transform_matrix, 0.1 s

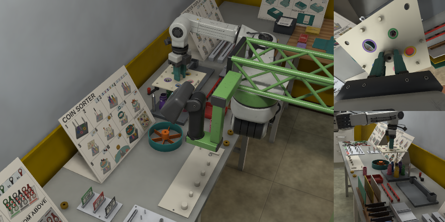R 719 -285 222, -1 0 -100, -28 -96 0, 24. Base. Camera 148 942 1098, 36 -70 -62, -89 -45 -1
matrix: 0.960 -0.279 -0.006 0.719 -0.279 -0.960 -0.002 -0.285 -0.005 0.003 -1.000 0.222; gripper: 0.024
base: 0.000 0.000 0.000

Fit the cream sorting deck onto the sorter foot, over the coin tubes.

matrix: 0.960 -0.278 -0.006 0.724 -0.279 -0.960 -0.002 -0.288 -0.005 0.004 -1.000 0.222; gripper: 0.015
